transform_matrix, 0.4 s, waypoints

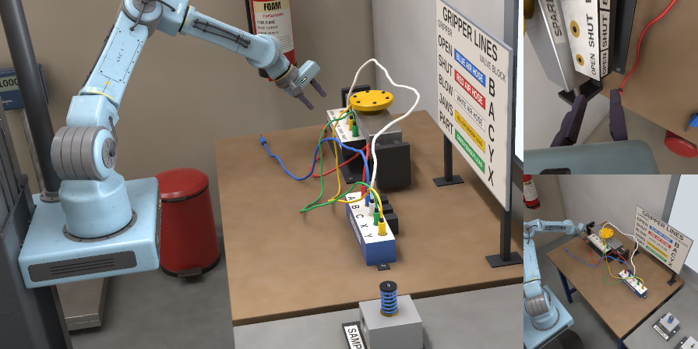R 601 356 125, 56 2 -83, -80 -27 -54, 36. Camera 370 -1591 870, 4 90 -43, 99 -9 -11
matrix: 0.233 -0.797 0.558 0.601 -0.963 -0.270 0.017 0.356 0.137 -0.541 -0.830 0.125; gripper: 0.036

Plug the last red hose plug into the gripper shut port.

matrix: -0.074 -0.929 0.363 0.610 -0.992 0.105 0.066 0.402 -0.100 -0.355 -0.930 0.106
